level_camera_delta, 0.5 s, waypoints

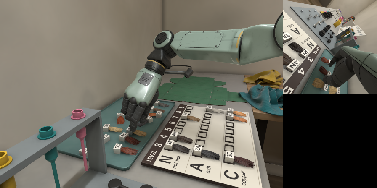R -19 281 552, -24 96 16, -48 2 -88, 22, tips 19 27 149, 20 85 150, 8 52 90, -13 48 79. Base. Camera 1149, -1 32 95, 100 3 0

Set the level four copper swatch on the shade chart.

R454519519499502501501t500500500i500500500m500500500r500501499 B500500500
